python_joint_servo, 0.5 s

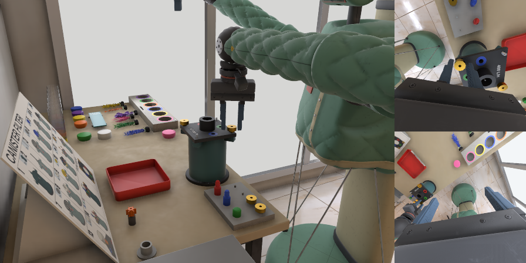R joints 127 41 -88 107 -55 105 -104, 609 -122 459, 0 0 -100, -9 -100 0, 110. L joints 119 63 -104 139 107 -88 152, 495 236 167, 0 0 -100, 98 -21 0, 32. Torso joints 466. Base. Camera 674 1056 481, -10 -92 -37, -99 11 -1
right.servo_j([2.217, 0.707, -1.543, 1.861, -0.963, 1.832, -1.812])
right.gripper.move(0.110)
left.servo_j([2.077, 1.095, -1.811, 2.430, 1.870, -1.538, 2.661])
left.gripper.move(0.032)
torso.move(0.466)
base.move(0.000, 0.000, 0.000)

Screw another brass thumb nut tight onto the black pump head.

right.servo_j([2.216, 0.708, -1.543, 1.861, -0.964, 1.831, -1.812])
left.servo_j([2.033, 1.099, -1.765, 2.426, 1.866, -1.557, 2.015])
left.gripper.move(0.019)
